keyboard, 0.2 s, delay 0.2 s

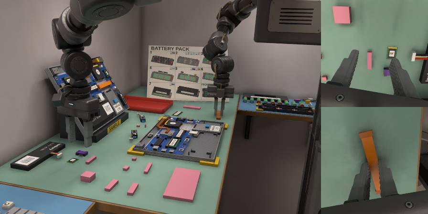R 264 385 1316, 0 100 0, 98 0 -18, 15. L -212 324 806, 0 100 0, -86 0 51, 50. Base. Camera 1222, 1 27 96, 100 -3 0

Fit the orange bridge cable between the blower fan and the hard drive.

R> r7 x5
